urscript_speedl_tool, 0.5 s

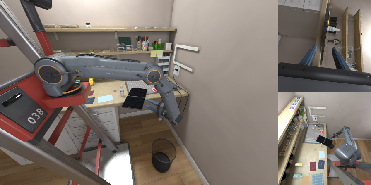R 74 541 719, -72 0 70, 1 -100 1, 59. Camera 1351, 0 51 86, 100 1 0

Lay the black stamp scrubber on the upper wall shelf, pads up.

speedl(in_tool([0.000, -0.001, 0.076, 0.00, 0.00, -0.02]), a=5)
rq_move(167)
